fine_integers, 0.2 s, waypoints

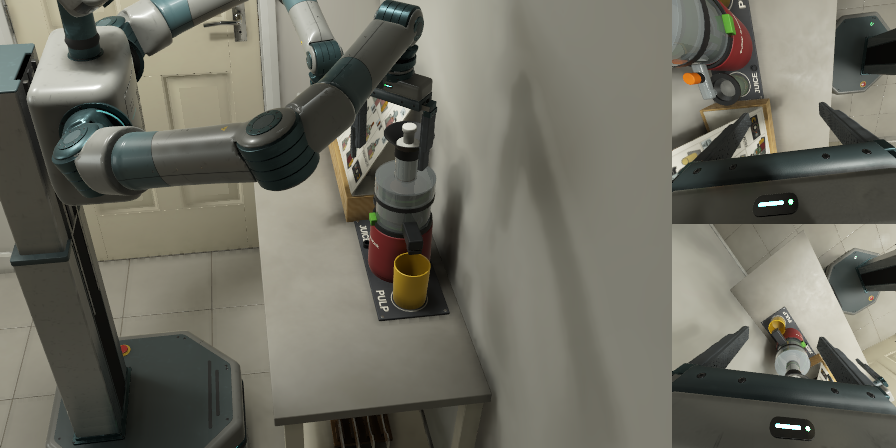R 630 -241 467, 0 0 -100, -74 68 0, 128. L 547 101 243, 0 0 -100, -100 -5 0, 128. Base. Camera 354 -1388 1242, 11 77 -63, 99 -14 0
63038,-24123,46686,-12624,28755,-74,12799,54738,10115,24285,-22724,21687,11,12785,0,0,0

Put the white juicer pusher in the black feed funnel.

done
